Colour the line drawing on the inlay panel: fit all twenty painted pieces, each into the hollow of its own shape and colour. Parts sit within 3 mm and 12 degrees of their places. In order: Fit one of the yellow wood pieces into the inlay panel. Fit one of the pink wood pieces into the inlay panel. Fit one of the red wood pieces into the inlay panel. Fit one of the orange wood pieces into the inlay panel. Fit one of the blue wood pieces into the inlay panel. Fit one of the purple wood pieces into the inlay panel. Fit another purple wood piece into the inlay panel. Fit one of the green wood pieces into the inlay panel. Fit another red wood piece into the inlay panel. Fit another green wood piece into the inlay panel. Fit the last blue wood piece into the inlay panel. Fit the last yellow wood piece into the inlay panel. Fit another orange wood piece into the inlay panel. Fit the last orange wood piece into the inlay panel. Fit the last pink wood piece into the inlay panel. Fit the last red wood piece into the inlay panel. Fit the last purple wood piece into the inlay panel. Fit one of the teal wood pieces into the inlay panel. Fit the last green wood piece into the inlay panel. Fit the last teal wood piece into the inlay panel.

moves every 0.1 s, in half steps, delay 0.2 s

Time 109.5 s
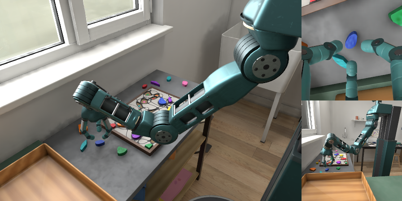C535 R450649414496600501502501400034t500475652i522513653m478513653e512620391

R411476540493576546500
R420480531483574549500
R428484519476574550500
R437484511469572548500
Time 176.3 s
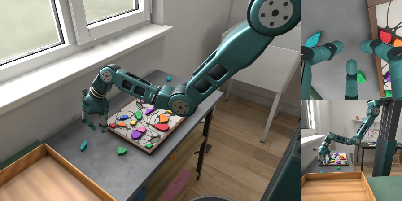C535 R449650421501600500599499512030t500477652i520512652m480512653e530602402

R458528467501510502500
R481520482
hold
R501500502
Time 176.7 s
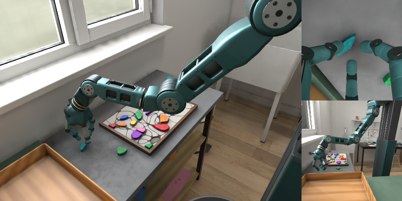C535 R438654412501600500600499502030t500477652i520512652m480512653e520596398

hold
R501504502
R500512503500502500500
R501522504
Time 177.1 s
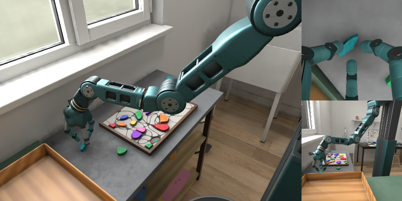C535 R437654412500600500600500502030t500477652i520512652m480512653e519596397

R500526503500502500500
R500524503t500502500i498499500m502499500
R500516500t500503499i496498498m505497498
R500508500t500502500i498499500m502499500
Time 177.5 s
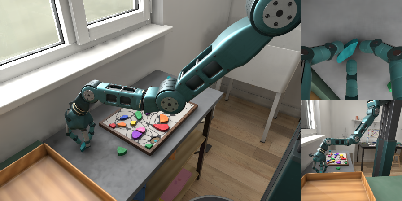C535 R437659412500600500600500501030t500477652i520512652m480512653e519596398

Rt500502500i497498499m504498499
Rt500502499i497498499m503498498
Rt500501500i499499500m502499500
R500500500t500499501i498499501m499501501
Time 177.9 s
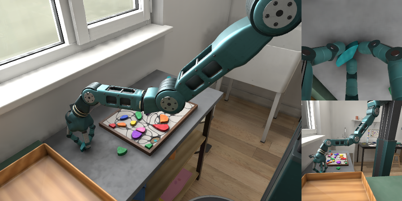C535 R437661412500600500600500501023t500480652i517510652m484509652e519595398

Ri498499501
Rt500499500i497498500
Ri496498500
Ri496498500
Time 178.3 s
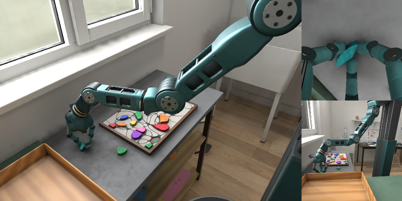C535 R437661412500600500600500501022t500479653i515509652m483510653e519595398

Ri496498500
Ri496498500
Ri496498500
Ri496498500
